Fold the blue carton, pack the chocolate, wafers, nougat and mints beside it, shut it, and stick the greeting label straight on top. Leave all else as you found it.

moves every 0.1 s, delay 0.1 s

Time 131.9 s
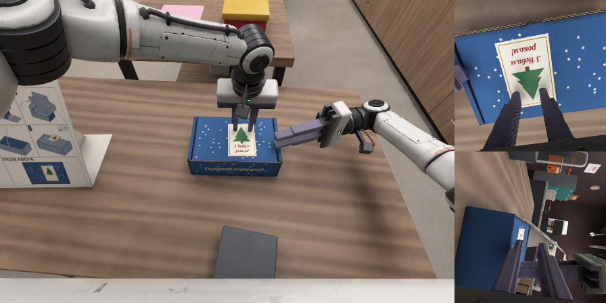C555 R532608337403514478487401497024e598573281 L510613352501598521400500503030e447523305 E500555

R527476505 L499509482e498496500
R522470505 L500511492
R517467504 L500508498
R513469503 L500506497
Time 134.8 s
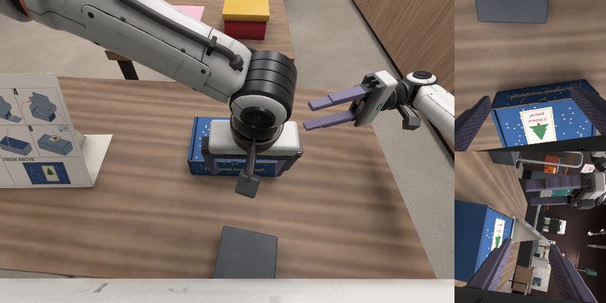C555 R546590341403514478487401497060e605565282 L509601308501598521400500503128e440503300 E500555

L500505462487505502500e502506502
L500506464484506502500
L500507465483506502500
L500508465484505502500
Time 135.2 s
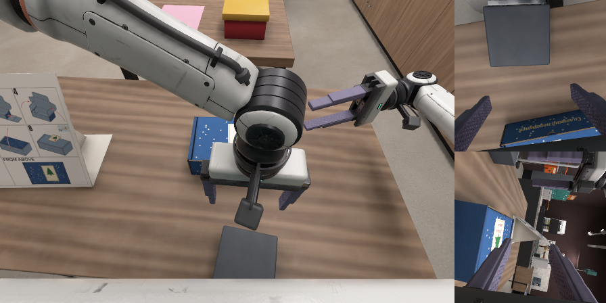C555 R546590341403514478487401497060e605565282 L509603291499600503400499510128e442505301 E500555

L500508465484505502500
L501508465484506502500
L501507468486506501500
L500505480491503501500
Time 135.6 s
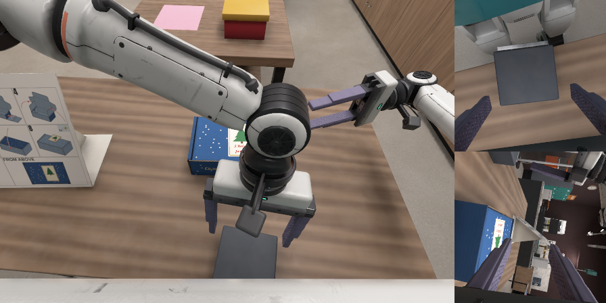C555 R546590341403514478487401497060e605565282 L509606276496598480402499519128e443514303 E500555

L500502493
hold
hold
L499514496e505503500
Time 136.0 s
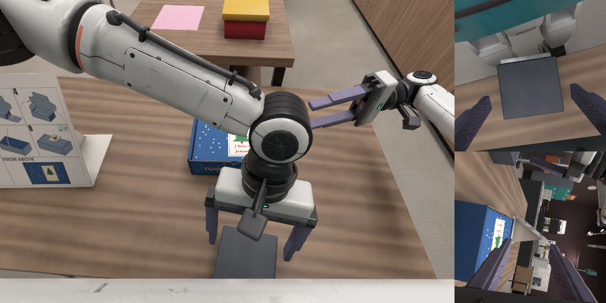C555 R546590341403514478487401497060e605565282 L509607272495597475402500520128e443517304 E500555

L499528493
L499530494
L499525498
L500524500
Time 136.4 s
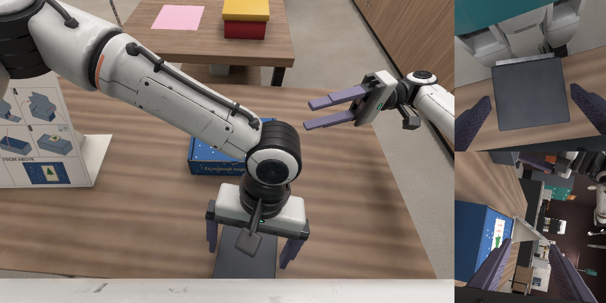C555 R546590341403514478487401497060e605565282 L509617270495597475402500520128e446521305 E500555

L500523500
L500514500
hold
hold
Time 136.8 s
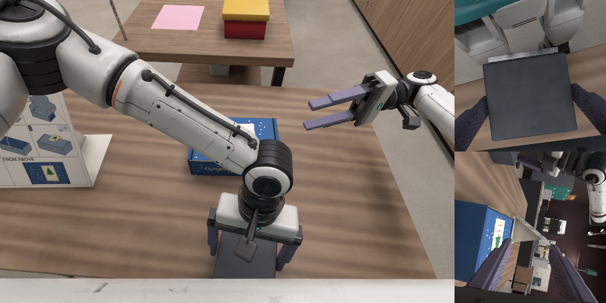C555 R546590341403514478487401497060e605565282 L509625270495597475402500520128e447527305 E500555

L500500500500501500485
hold
L500500500500500500500
hold
L500499500
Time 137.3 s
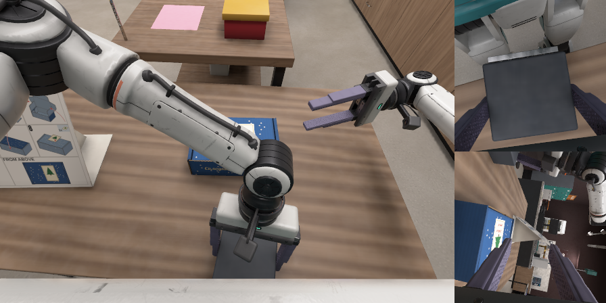C555 R546590341403514478487401497060e605565282 L509625270494597475402500521120e448527305 E500555

L500496500
L499493502500499500490
L496492510500497500500
L493491519500494500500
L491492528500492500500
L491493529500491500500e481493500
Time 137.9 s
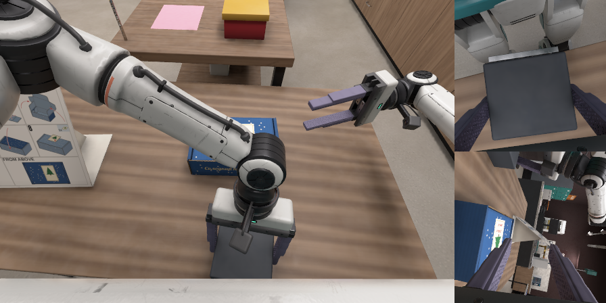C555 R546590341403514478487401497060e605565282 L507624275496597475401500515120e442526305 E500555

L493488524500493500500
L495491517500495500500
L498502507
L499506501499499500510
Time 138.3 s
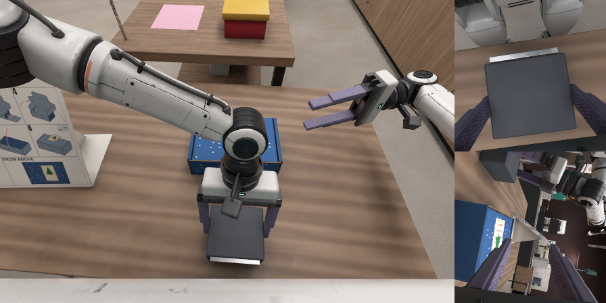C555 R546590341403514478487401497060e605564282 L504623284499597475400500506120e437525305 E500555

hold
hold
hold
L500498499
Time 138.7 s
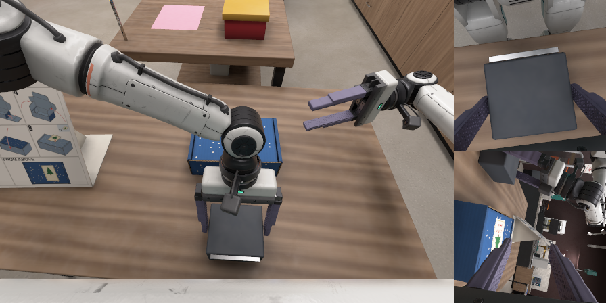C555 R546590341403514478487401497060e605565282 L504624285499597474400500505128e437526305 E500555

L500480500
L500465500
L500473500
hold
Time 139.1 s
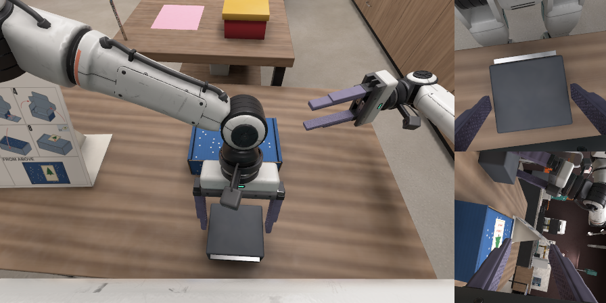C555 R546590341403514478487401497060e605565282 L504616285499597474400500505128e435522305 E500555

hold
hold
L499500500
L499497500
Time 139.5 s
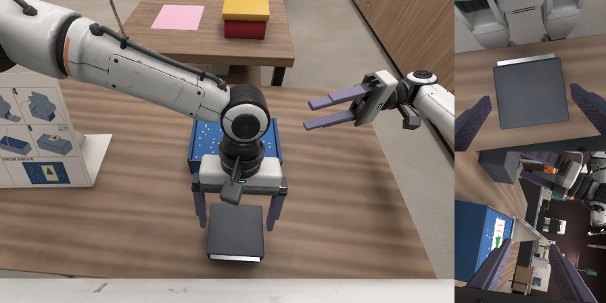C555 R546590341403514478487401497060e605565282 L504614285499597474400500505128e435521305 E500555

L498481501e495487498
L495465503501500500500e490477495
L484463508504500500500e479473492
L472469512506500500500e469475489
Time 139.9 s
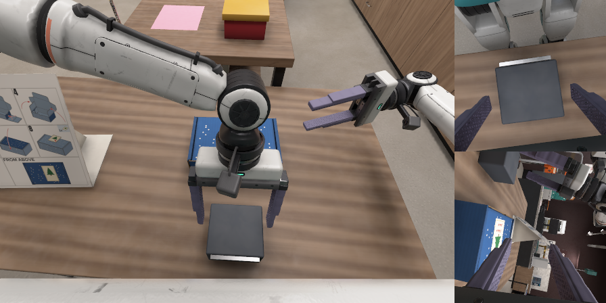C555 R546590341403514478487401497060e605565282 L503606285499597475400500505128e433516304 E500555

L466475515508499500500
L463479516508499500500
L463480516508499500500
L463480517509500500500
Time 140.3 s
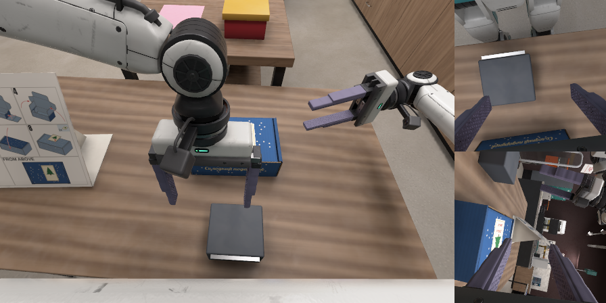C555 R546590341403514478487401497060e605565282 L489594291500599486400500504128e417506298 E500555

L462480517509500500500
L465481516508499500500e466490476
L478489509
L493497503501500501500
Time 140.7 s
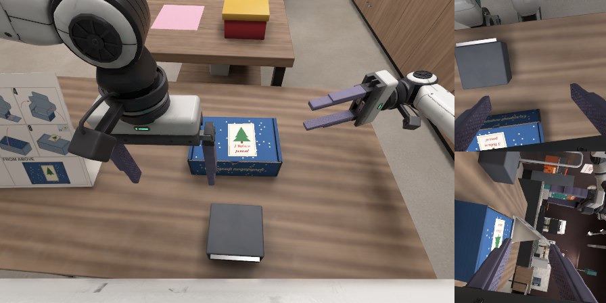C555 R546590341403514478487401497060e605565282 L473586298501600499400501503128e400501288 E500555

hold
hold
hold
hold
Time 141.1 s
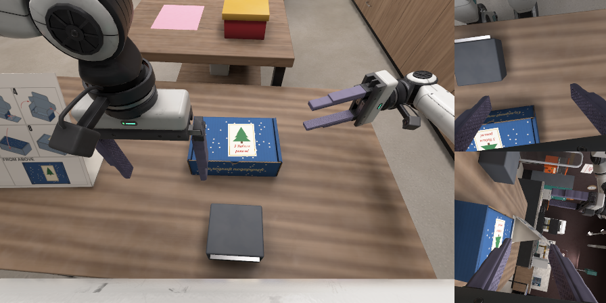C555 R546590341403514478487401497060e605565282 L471585299500600500400500503128e398501287 E500555

hold
hold
hold
hold
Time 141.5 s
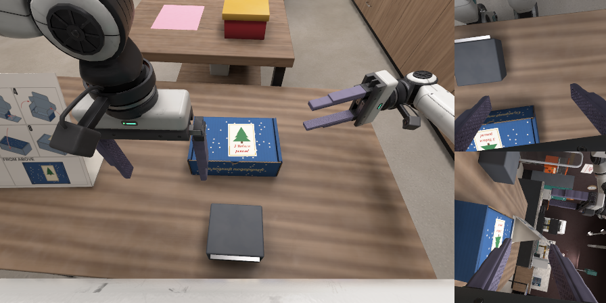C555 R546590341403514478487401497060e605565282 L471585299500600500400500503128e399501287 E500555

hold
hold
hold
hold
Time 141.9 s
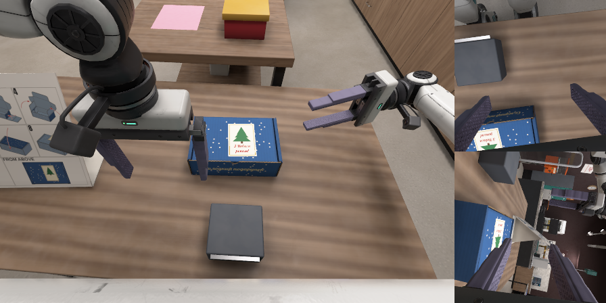C555 R546590341403514478487401497060e605565282 L471585299500600500400500503128e399501287 E500555

done
